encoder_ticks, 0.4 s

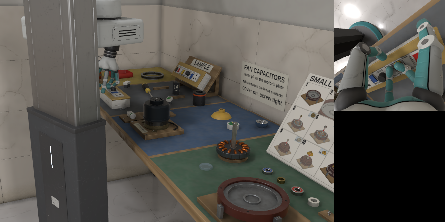R joints -46 58 107 30 24 39, 333 351 58, -21 7 -97, 91 -36 -22, 26, tips 0 -22 133, 91 -30 145, 12 17 132, -12 17 132, -98 -32 141. Torso joints 861. Base. Camera -742 -1060 544, 69 64 -32, 68 -73 2
1530,2704,3265,2385,2321,2490,26,0,-22,133,91,-30,145,12,17,132,-12,17,132,-98,-32,141,861,0,0,2048

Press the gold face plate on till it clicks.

1521,2687,3282,2354,2301,2528,45,0,-32,133,104,-34,136,19,26,133,-19,26,133,-106,-34,135,861,0,0,2048
